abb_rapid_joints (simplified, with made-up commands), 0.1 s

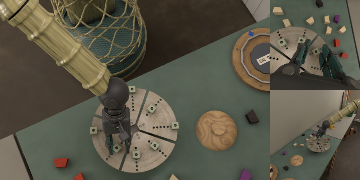R joints 144 17 20 105 110 38 79, 828 -213 167, 43 -16 -89, -36 -93 0, 38. Torso joints 587. Camera 1025 -251 1290, -29 14 -95, 42 91 0
MoveAbsJ [144.3,16.6,20.3,104.8,110.4,37.7,79.3], v10, fine, tool0;
g_MoveTo 37.9;
Set_torso [587.4];

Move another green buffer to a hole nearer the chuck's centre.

MoveAbsJ [148.3,19.1,17.2,110.9,108.8,36.0,79.8], v400, fine, tool0;
